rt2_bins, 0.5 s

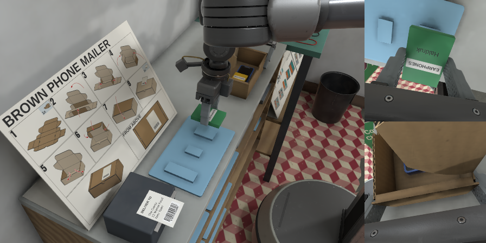R 474 -94 875, 2 73 -69, 100 -3 0, 105. L 479 279 928, 0 9 -100, -1 -100 -9, 54. Base. Camera 281 895 1524, 29 -65 -70, -90 -43 2

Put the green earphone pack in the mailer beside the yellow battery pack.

0 128 128 128 128 128 128 31 121 107 142 125 129 78 152 128 128 128
